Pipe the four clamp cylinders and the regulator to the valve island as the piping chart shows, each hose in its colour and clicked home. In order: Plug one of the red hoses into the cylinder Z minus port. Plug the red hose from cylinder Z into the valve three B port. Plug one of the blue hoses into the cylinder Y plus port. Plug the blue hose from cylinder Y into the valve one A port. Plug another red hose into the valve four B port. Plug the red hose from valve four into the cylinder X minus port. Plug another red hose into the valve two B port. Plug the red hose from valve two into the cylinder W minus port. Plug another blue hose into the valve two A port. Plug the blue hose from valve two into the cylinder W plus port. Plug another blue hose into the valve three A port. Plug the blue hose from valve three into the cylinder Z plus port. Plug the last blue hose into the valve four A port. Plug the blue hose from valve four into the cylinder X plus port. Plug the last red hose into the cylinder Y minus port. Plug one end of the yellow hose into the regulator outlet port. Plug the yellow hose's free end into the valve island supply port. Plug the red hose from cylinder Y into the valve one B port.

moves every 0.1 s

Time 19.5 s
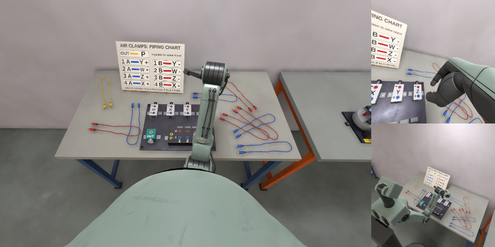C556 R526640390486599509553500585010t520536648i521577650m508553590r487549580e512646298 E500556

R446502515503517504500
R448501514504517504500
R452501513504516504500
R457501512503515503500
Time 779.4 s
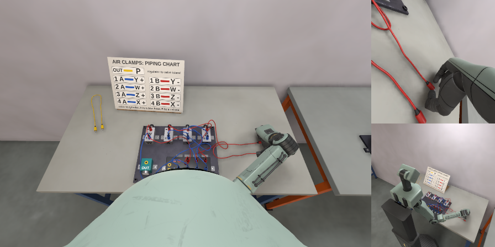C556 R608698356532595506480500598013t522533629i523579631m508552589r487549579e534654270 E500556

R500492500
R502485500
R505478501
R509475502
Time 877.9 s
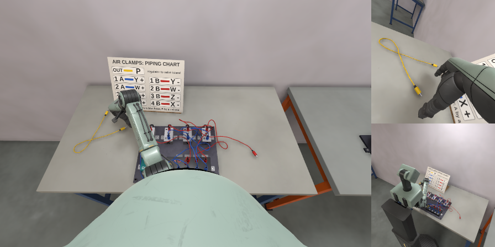C556 R417683382500600500418500558076t521492649i519622649m508553589r487548580e480647293 E500556

hold
Rt499497499
hold
Rt500506502i500494502
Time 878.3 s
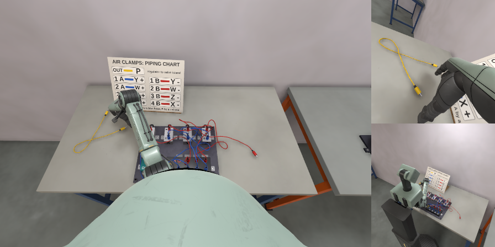C556 R417683382500600500418500558083t519487647i520625648m508553589r487548580e480647293 E500556

R499500499500501499500t500510502i500489502
R499501499502501498500t500513501i500487501
R499501498504502497500t500512500i500488500
R498502497506503496500t500510500i500490500
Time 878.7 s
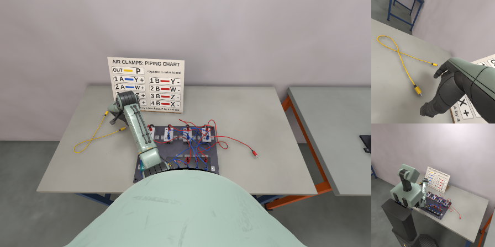C556 R416683381503600504420500560060t520502649i520609650m508553589r487548580e480647291 E500556

R497502496508504494500t500509500i500490500
R497504495509505493500t500510500i500489500
R496503495510505493500t500510500i500489500
R496504495510505492500t500510500i500489500
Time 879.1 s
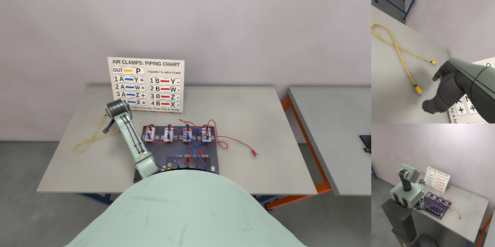C556 R415685380514597517425500566042t520513649i520596650m508553589r487548580e478650285 E500556

R496504495509505492500t500510500i500489500
R496504495509505492500t500510500i500489500
R496504496509505491500t500509500i500488500
R496504496509505491500t500510500i501489500
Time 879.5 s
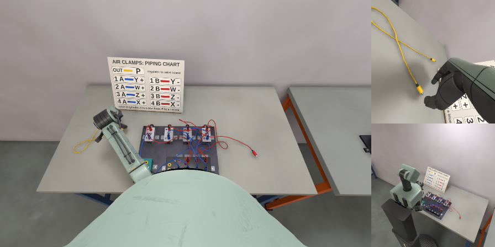C556 R414686379529592528430499572023t519525649i520582650m508553589r487548580e475652279 E500556

R496504496509505491500t500510500i500495500
R496505495509505491500t500503500
R496504496509505491500t501505499i501493499m500500499r500500499
R496505496508505491500t500501500i500498500m500499500r500500501
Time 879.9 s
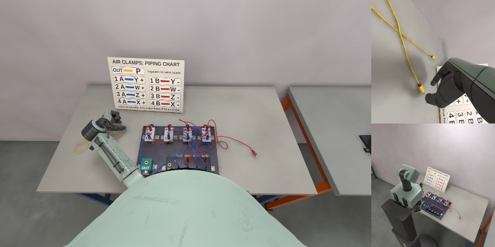C556 R413688377543582537436499577013t520532649i521575650m508553589r487548579e472652276 E500556

R496504496508505491500i500499500r500500501
R496504497508505491500t500507499i500496499m500500499r500500499
R496505497507505490500t500501500i500501500m500501500r500500499
R496506496507505490500t500502500
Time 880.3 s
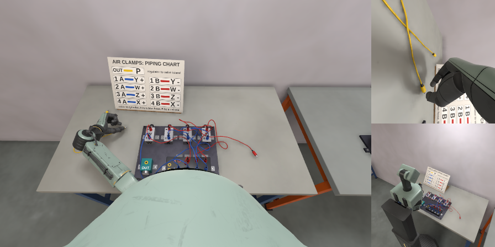C556 R412690376558570542442498582008t520536648i521574650m508553589r487548579e467650275 E500556

R496506496507505491500m500500501r500500501
R496506497507505491500
R497508498506504491500
R498510498505503492500
